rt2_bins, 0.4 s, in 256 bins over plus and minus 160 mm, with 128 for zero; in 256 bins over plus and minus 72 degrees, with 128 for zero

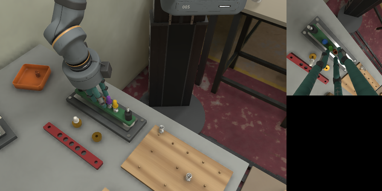R 407 -314 82, -17 13 -98, -77 60 21, 32. Base. Camera 940 -192 737, -64 2 -77, 3 100 0

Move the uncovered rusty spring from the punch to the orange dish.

0 127 129 124 128 128 128 209 128 128 128
